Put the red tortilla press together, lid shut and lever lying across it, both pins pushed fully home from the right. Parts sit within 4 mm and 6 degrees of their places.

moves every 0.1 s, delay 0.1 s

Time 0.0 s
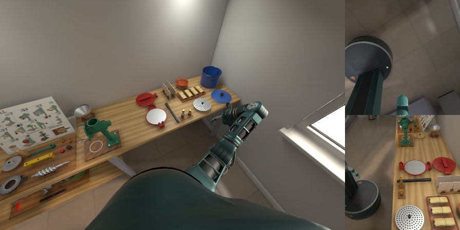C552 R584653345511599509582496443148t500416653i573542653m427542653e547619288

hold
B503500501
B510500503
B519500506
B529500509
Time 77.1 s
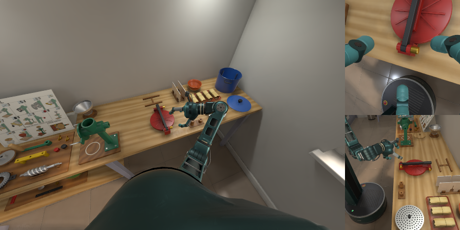C552 R510636356440575529579561506085t500452653i541524653m451528653e527630289

Rm504498500
Rm504498500
Rm504498500
hold
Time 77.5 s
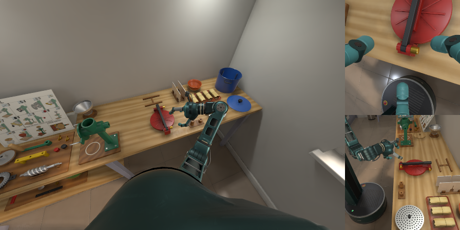C552 R510636356440575529579561506082t500452653i542524653m456526653e527630289

hold
hold
hold
hold
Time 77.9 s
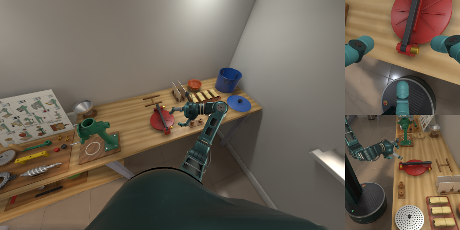C552 R510636356440575529579561506080t500452653i542524653m458524653e527630289

hold
hold
hold
hold
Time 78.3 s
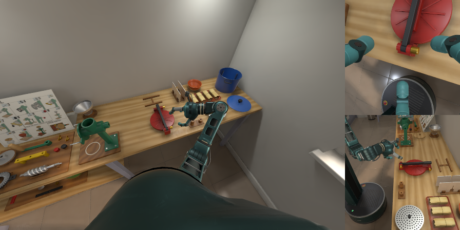C552 R510636356440575529579561506080t500452653i542524653m458524653e527630289

done
